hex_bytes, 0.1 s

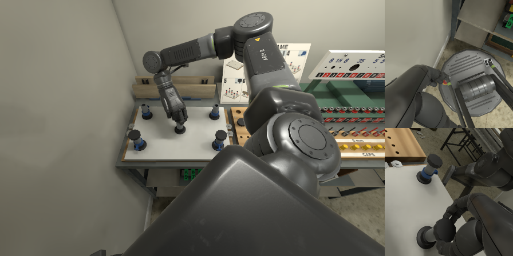R -52 469 391, 0 100 1, 52 0 -85, 38, tips 15 20 124, 24 72 125, 7 72 125, -10 40 63, -21 39 56. L -176 626 -106, 68 71 -17, 56 -66 -51, 96, tips 15 12 123, 21 -106 124, 4 -106 125, -13 -107 122, -28 -104 102. Base. Head -46 54. Camera 1415, 1 82 58, 100 -1 0

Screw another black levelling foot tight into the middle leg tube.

7FC7FD7F9800805AADC2B8008008008008008008008008008017FF7EE800800800800800800800800800000800800800800800800800800800800800800800800800800800800800800
